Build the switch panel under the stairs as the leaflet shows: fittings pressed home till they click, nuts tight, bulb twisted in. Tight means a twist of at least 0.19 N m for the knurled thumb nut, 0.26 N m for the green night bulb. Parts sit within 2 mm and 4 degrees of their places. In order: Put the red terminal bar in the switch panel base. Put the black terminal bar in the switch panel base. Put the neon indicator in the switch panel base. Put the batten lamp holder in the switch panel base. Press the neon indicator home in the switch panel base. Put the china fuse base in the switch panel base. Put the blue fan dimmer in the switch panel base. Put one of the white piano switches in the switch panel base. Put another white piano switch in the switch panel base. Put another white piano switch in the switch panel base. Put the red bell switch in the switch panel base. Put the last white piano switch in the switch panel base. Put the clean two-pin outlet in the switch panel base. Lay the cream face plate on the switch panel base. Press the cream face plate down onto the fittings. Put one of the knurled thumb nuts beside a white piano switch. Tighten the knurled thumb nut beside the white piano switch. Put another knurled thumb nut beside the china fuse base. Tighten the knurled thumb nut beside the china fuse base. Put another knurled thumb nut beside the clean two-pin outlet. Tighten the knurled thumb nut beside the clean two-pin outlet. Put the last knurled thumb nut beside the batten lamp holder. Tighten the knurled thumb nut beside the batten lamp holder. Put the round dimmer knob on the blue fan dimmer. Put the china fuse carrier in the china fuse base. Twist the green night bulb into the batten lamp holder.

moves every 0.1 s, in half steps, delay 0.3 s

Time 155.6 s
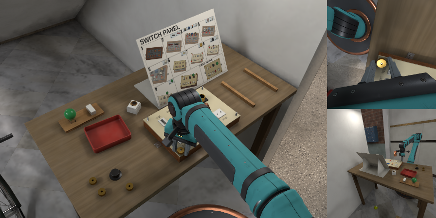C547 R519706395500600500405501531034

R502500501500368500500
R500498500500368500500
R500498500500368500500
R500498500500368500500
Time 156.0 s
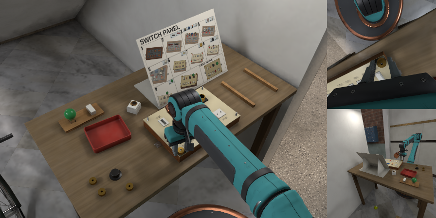C547 R519706395500600500418500443034

R502498501499368502500
R502500501499368502500
R501500498500368500500
R501500498500368500500
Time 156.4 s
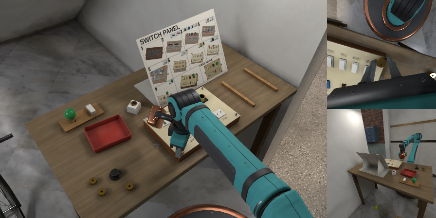C547 R519706395500600500484500401034

R501498498500368500500
R502498501498368499500
R502498501500368500500
R500498500500368500500
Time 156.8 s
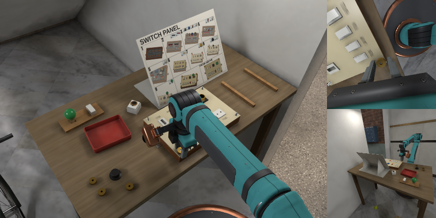C547 R519706394500600500561500421034

R500500500500368500500
R500500500500388497500
R502500501500430497500
R502498501500492500481
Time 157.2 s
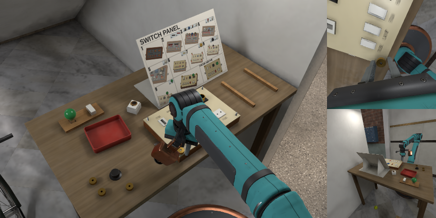C547 R519706394499600500599501489034

R500498500500556500500
R500498500500602500500
R502498501500626500500
R502498501499632502500
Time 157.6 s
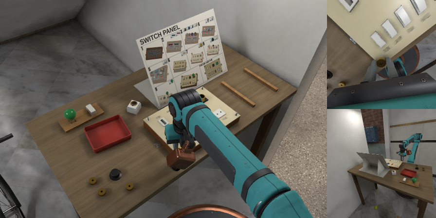C547 R519706395500600500599500513024

R502498501499634502500
R503498500500634500500
R503498500500632500500
R503498500500632500500
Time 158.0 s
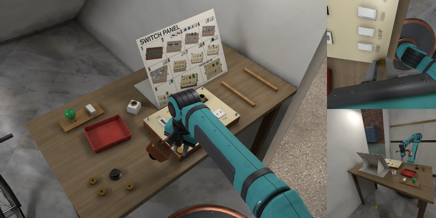C547 R519706395500600500576500435024

R503498500500632500500
R503498500500632500500
R503498500500632500500
R503500500500632500500
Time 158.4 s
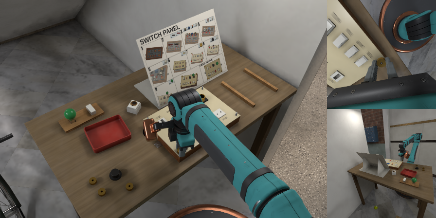C547 R519707395500600500505500400024

R503500500500634500500
R501500498500634500500
R501500498500632500500
R501500498498632499500
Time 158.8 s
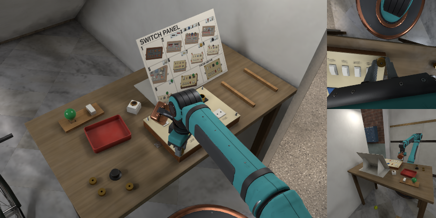C547 R519707395499600500431500428024

R501500498498632499500
R501500498498632499500
R501500498500632500500
R501500498500632500500
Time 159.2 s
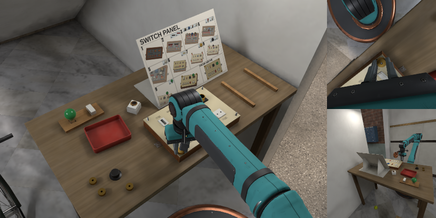C547 R519707395500600500400500500024

R501500498500632500500
R501500498499632502500
R501500498499632502500
R501500498499632502500
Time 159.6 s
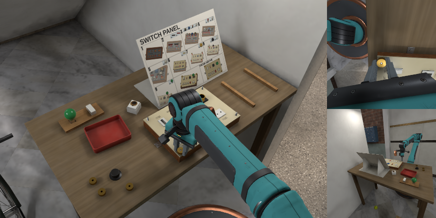C547 R519707395500600501431500573024

R501500498499632502500
R501500498499632502500
R500500500499632502500
R500500500497630500500
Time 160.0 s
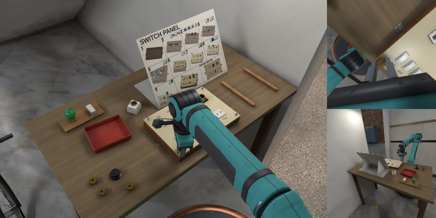C547 R519707395500600501505499600024

R500500500499596502500
R500500500499552502500
hold
hold
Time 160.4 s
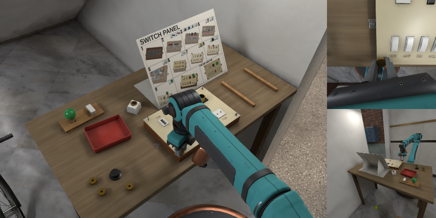C547 R519707395500600500573499569024

hold
R500498500500456500514
R500498500500410500510
R500498500500378500500
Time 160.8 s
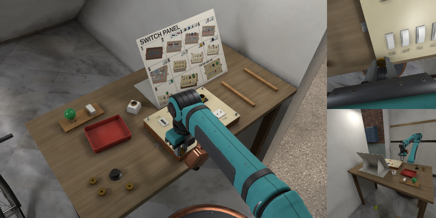C547 R519707395500600500577500563024

R500498500500370500500
R500498500500368500500
R502498501501368498500
R503500500501368498500
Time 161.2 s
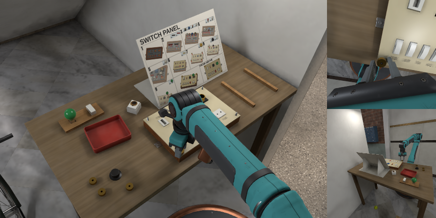C547 R519707395500600500526500597034

R503500500501368498500
R501500498500368500500
R500498500500368500500
R500498500500368500500
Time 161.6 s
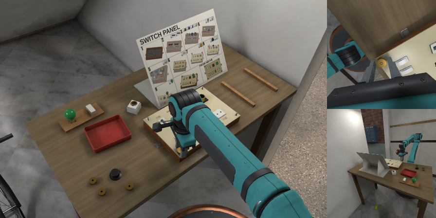C547 R519707395500600500448500585034

R500498500500368500500
R500498500502368501500
R502498501502368501500
R502500501502368501500
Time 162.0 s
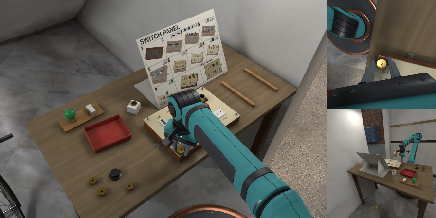C547 R519707395500600500402500521034

R502500501500368500500
R501500498500368500500
R501498498500368500500
R501498498500368500500
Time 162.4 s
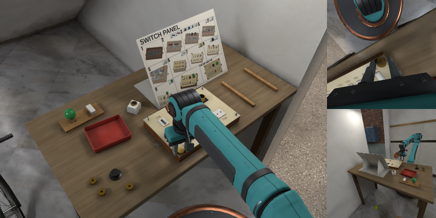C547 R519707395500600500417500444034

R500498500500368500500
R502500501500368500500
R502500501500368500500
R502498501500368500500
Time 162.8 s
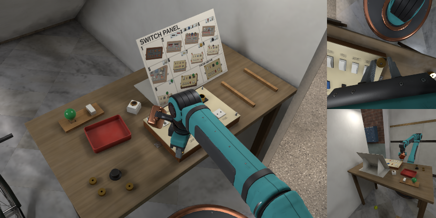C547 R519707394500600500484500401034

R500498500498368499500
R500498500498368499500
R500500500498368499500
R500500500500368500500
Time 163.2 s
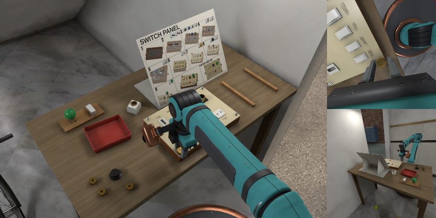C547 R519707395500600501561501420034

R502500501500368500500
R502498501500388500500
R502498501498430499500
R500498500498490499481
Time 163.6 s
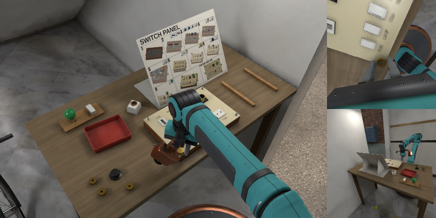C547 R519707395500600500599500489034

R500500500500556500500
R500500500500602500500
R501500498500626500500
R501500498500632500500
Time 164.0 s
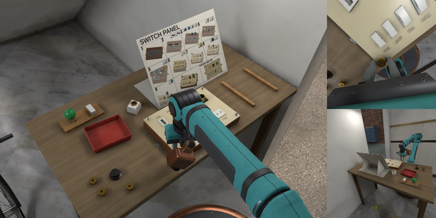C547 R519707395500600500599500514024

R503500500500634500500
R503500500500634500500
R503500500500632500500
R503500500500632500500
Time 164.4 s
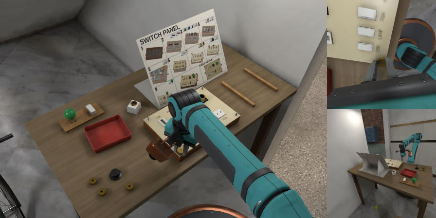C547 R519707395500600500582500443024

R503500500500632500500
R503500500500632500500
R501500498500632500500
R501500498500632500500
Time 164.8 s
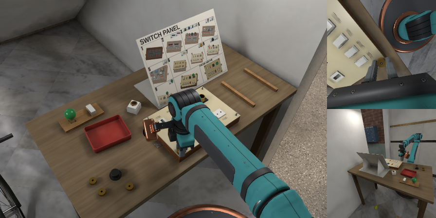C547 R519707395500600500505500400024

R501500498500632500500
R501500498500632500500
R501500498500632500500
R501500498500632500500
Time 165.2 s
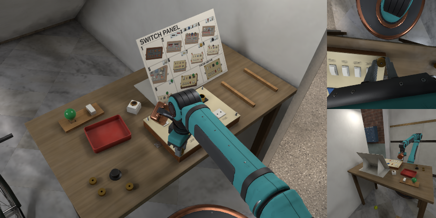C547 R519707395500600500431500428024

R501500498500632500500
R501500498500632500500
R501500498500632500500
R501500498500632500500
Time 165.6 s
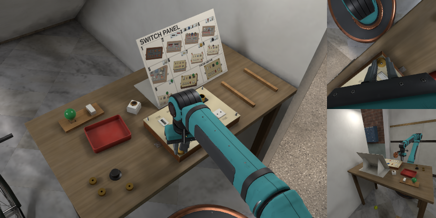C547 R519707395500600500400500500024

R501500498499632502500
R501500498499632502500
R501500498499632502500
R501500498500632500500
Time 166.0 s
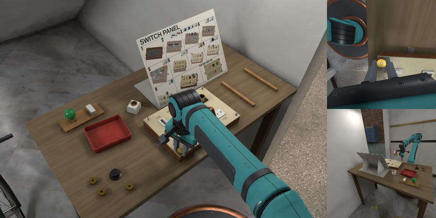C547 R519707395500600501431500573024

R501500498500632500500
R501500498499634502500
R501500498499632502500
R501500498499630502500
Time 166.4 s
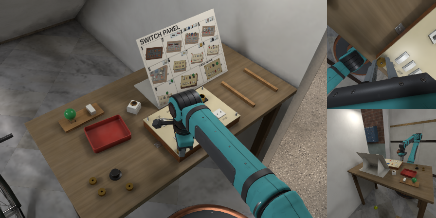C547 R519707395500600501505499600024

R501500498497596500500
R501500498497552500500
hold
hold
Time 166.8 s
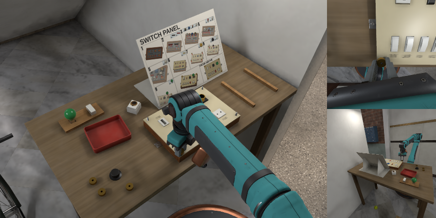C547 R519707395500600501573499569024

hold
R500500500500454500514
R500500500500410500510
R500498500500376500500
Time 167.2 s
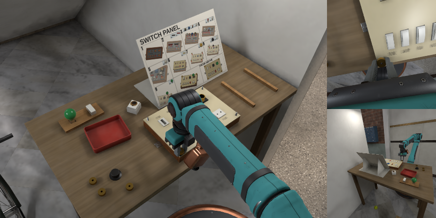C547 R519707395500600500578500563024

R500498500500370500500
R502498501500368500500
R503498500500368500500
R503498500500368500500
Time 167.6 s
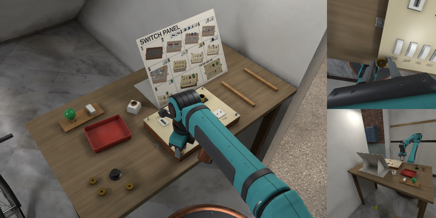C547 R519707395500600500526500597034

R500498500501368498500
R500500500501368498500
R500500500500368500500
R500500500500368500500
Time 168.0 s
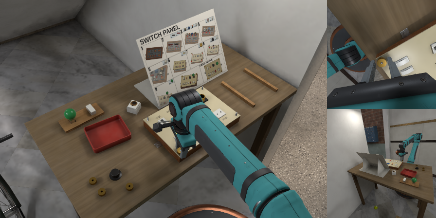C547 R519707395500600500448500585034

R500498500502368501500
R500498500502368501500
R503498500502368501500
R503500500500368500500
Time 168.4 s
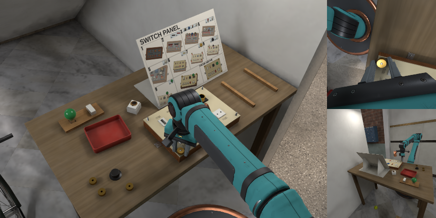C547 R519707395500600500405501531034

R503500500500368500500
R500498500500368500500
R500498500500368500500
R500498500500368500500
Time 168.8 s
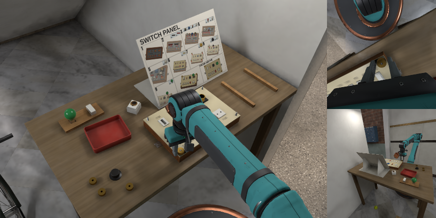C547 R519707395500600500417500444034

R502500501500382500500
R502500501500422500500
R502498501499478502481
R500498500499544502500
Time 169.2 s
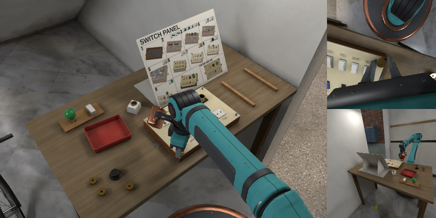C547 R519707395500600500474501403034

R500498500499594502500
R500498500500624500500
R500498500500632500500
R500498500500634500500
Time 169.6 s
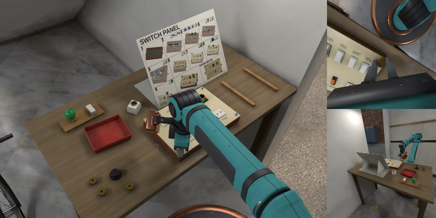C547 R519707395500600500472500404024

R500498500500632500500
R500498500500632500500
R500498500500632500500
R500498500500632500500
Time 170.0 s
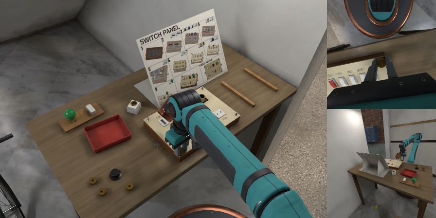C547 R519707395500600500411500454023

R502500501500632500500
R502500501500632500500
R503500500500632500500
R503500500500634500500
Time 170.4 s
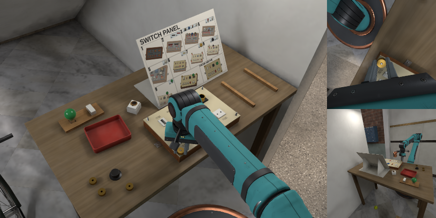C547 R519707395500600500403500523023

R503498500500634500500
R501498498500618500500
R501498498499588502500
R500498500500492500500
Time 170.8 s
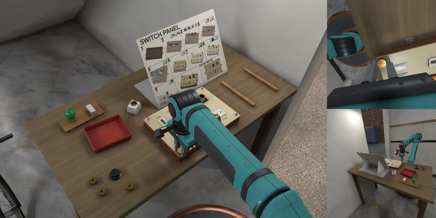C547 R519707395500600500459500591024

hold
hold
hold
hold
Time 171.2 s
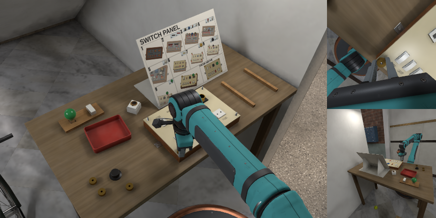C547 R519707395500600500476500597024

R503498500500542500500
R503498500499582502500
R503498500499602502500
R501498498499590502500
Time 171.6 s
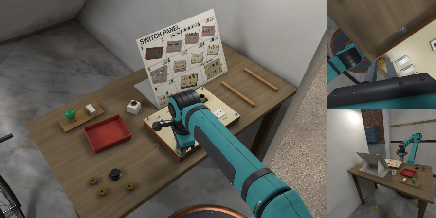C547 R519707395500600500477500597024

R500498500500566500500
R500498500500544500500
hold
hold
